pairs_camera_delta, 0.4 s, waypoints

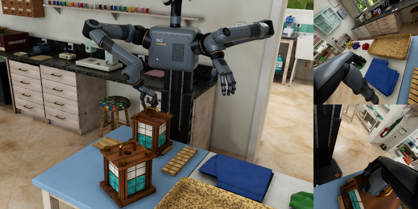R -47 12 1644, -7 92 37, 99 3 11, 19, tips 17 29 123, 25 65 125, 6 64 124, -13 41 57. L 286 -75 1383, -4 93 37, -43 -36 83, 96, tips 17 13 122, 29 -106 123, 6 -107 125, -18 -107 121. Base. Camera 824, 3 -93 -37

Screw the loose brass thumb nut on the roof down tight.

R: position x=+0 y=+1 z=+0 rotation rx=+0.3 ry=-7.4 rz=-2.9 grip=+3 thumb thumb_x=+0 thumb_y=-1 thumb_z=+0 index index_x=+0 index_y=+2 index_z=+0 middle middle_x=+0 middle_y=+2 middle_z=+0 ring ring_x=+0 ring_y=+0 ring_z=+1 | L: position x=+0 y=+0 z=-1 thumb thumb_x=+0 thumb_y=+0 thumb_z=+0
